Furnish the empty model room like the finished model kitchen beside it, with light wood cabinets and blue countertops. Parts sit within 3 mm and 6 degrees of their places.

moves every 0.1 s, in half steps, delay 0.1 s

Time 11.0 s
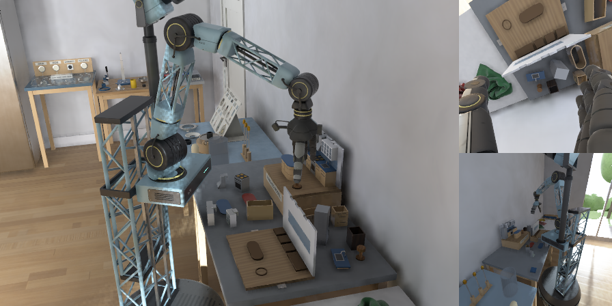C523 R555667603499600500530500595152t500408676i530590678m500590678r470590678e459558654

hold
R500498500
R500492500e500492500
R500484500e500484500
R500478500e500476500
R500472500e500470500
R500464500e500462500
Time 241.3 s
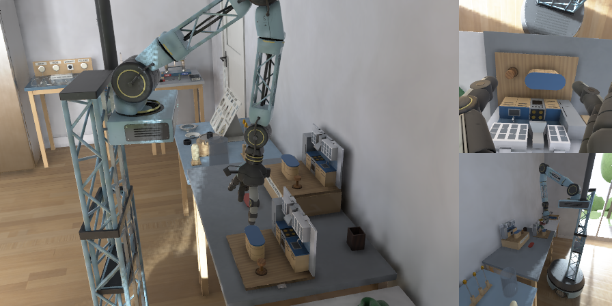C523 R505703598483598497480500598130t500422676i530624657m500576678r470625657e524519606

hold
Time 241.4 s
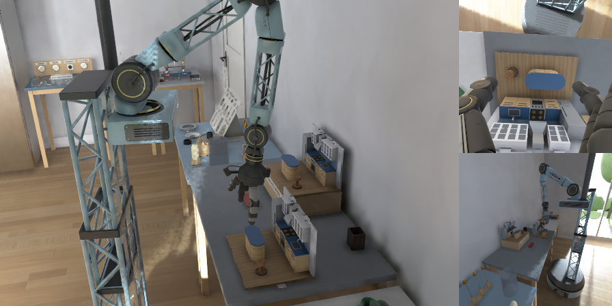C523 R505703598483598497480500598130t500422676i530624657m500576678r470625657e524519606

done
